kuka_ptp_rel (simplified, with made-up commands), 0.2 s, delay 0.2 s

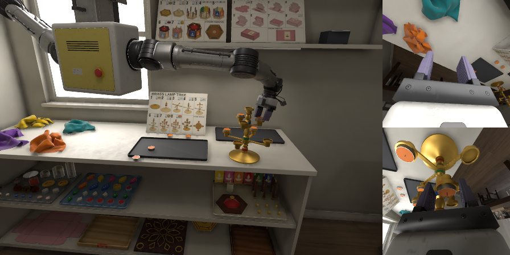R joints 56 86 -77 70 102 -83 -154, 339 -698 236, -18 18 -97, -71 -70 0, 52. L joints 8 126 -30 134 106 -52 -117, 290 460 382, 0 0 -100, 60 -80 0, 52. Torso joints 580. Base. Camera -802 -692 570, 89 30 -35, 32 -95 1

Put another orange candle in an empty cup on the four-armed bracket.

R: PTP_REL {A1 1.79, A2 -1.38, A3 1.80, A4 0.89, A5 -1.31, A6 -2.63, A7 3.78}
L: PTP_REL {A1 0.05, A2 0.02, A3 0.00, A4 -0.10, A5 0.07, A6 -0.06, A7 -0.12}
